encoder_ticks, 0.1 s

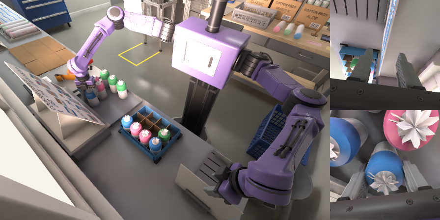R joints 117 64 37 81 -51 -77 -12, 516 -484 93, 0 0 -100, -66 75 0, 60. L joints 105 47 77 60 -26 -110 -45, 610 328 271, -2 -33 -95, 100 -6 0, 45. Torso joints 775. Base. Camera 829 268 808, -53 -35 -77, -59 81 5
3379,2775,2475,2970,1467,1174,1913,60,3246,2585,2924,2736,1757,791,1541,45,775,0,0,2048

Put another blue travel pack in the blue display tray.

3385,2776,2474,2971,1469,1168,1915,55,3246,2585,2924,2736,1757,791,1541,45,775,0,0,2048
